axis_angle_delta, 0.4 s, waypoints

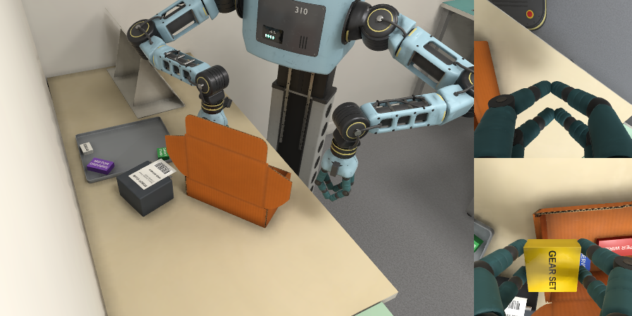R 356 -97 116, 0 0 -100, 2 100 0, 53, tips 19 -35 131, 19 34 131, -19 34 131, -19 -35 131. L 359 275 131, 0 0 -100, -1 100 0, 0, tips 18 4 130, 19 -9 131, -19 -5 130, -19 8 130. Base. Camera 1128 409 858, -67 -36 -65, -50 86 3

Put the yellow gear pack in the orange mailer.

right position: -1.3 5.7 -7.8; rotation: 0.09 0.04 0.99 4.5; gripper: 3.8; thumb: 0.0 1.1 -0.2; index: 0.0 -1.7 -0.4; middle: 0.0 -1.7 -0.3; ring: 0.0 1.7 -0.3
left position: 0.0 0.0 0.0; rotation: -0.99 0.00 -0.13 0.4; thumb: 0.0 -0.2 0.0; index: 0.0 0.5 -0.2; middle: 0.0 0.4 -0.2; ring: 0.0 -0.4 -0.2
base: 0.0 0.0 0.0
